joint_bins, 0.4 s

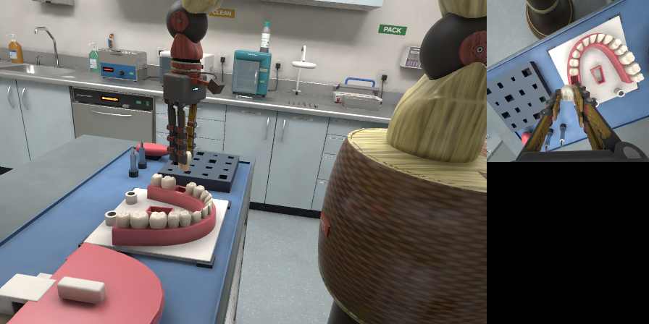R joints 12 13 38 97 0 32 17, 527 -110 139, 0 0 -100, 48 88 0, 27. Torso joints 348. Base. Camera 415 565 404, -4 -92 -38, -100 0 10

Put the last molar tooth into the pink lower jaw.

121 137 134 125 127 116 117 1 128 128 128 128
